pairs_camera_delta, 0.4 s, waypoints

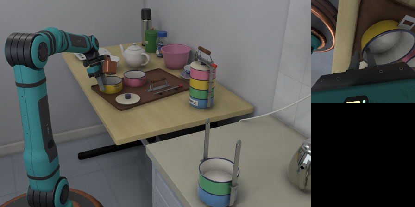R -263 -85 1763, 30 91 29, 47 -40 78, 20. Base. Camera 753, -1 -89 -45

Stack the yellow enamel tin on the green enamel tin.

position x=+0 y=+2 z=+1 rotation rx=-0.1 ry=+0.1 rz=+0.2 grip=-20 | base forward=+0 left=+0 turn_left=+0.0
